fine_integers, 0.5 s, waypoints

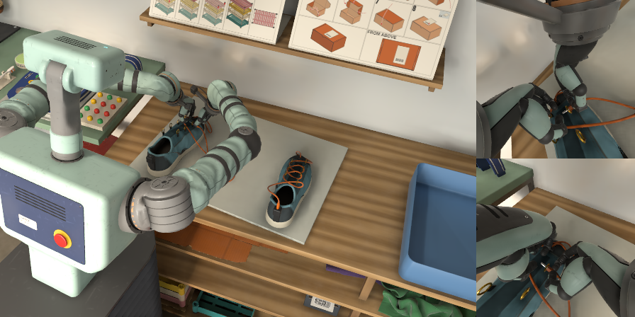R 626 -6 70, -48 41 -78, 87 13 -47, 0, tips 15 31 91, 16 45 92, 5 38 53. L 629 25 83, -8 -9 -99, -100 -1 8, 5, tips 14 -27 91, 15 -53 92, 5 -36 62. Base. Camera -445 -619 1123, 66 28 -70, 43 -90 5
62617,-608,6998,-17241,-17530,635,0,1540,3122,9098,1590,4500,9229,539,3760,5284,62899,2494,8337,21473,-21201,93,519,1434,-2662,9057,1480,-5263,9184,525,-3620,6187,0,0,0

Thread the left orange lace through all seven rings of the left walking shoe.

62684,-34,7059,-17250,-17533,629,37,1683,4634,8126,1884,3002,8085,536,3763,5276,62799,2091,7612,21468,-21213,98,496,1446,-2604,9060,1501,-5243,9176,523,-3630,6208,1,-8,1
